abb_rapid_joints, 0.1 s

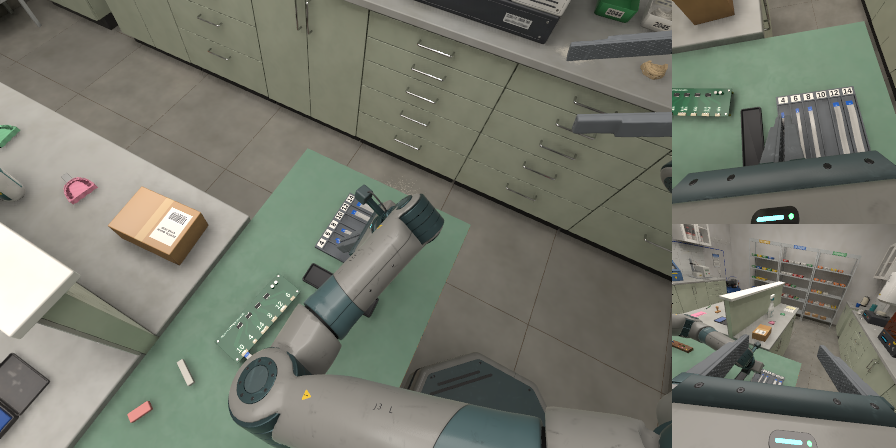R joints 51 11 -30 142 -131 88 23, 501 76 491, 47 84 -29, 87 -48 2, 128. L joints 35 51 -57 121 28 -101 -80, 540 372 67, 33 34 -88, 71 -70 -1, 4. Torso joints 863. Camera 216 502 816, 45 -15 -88, -27 -96 3
T_ROB_R: MoveAbsJ [51.1,10.8,-30.5,141.7,-130.7,88.1,23.1], vmax, fine, tool0;
T_ROB_R: g_MoveTo 128.0;
T_ROB_L: MoveAbsJ [35.3,51.1,-57.2,120.7,28.2,-100.6,-79.8], vmax, fine, tool0;
T_ROB_L: g_MoveTo 4.0;
Set_torso [862.6];

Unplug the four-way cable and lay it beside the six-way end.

T_ROB_R: MoveAbsJ [51.0,10.8,-30.4,141.7,-130.6,88.1,23.1], vmax, fine, tool0;
T_ROB_L: MoveAbsJ [33.8,50.7,-58.2,115.9,26.0,-95.1,-80.8], vmax, fine, tool0;
T_ROB_L: g_MoveTo 0.0;
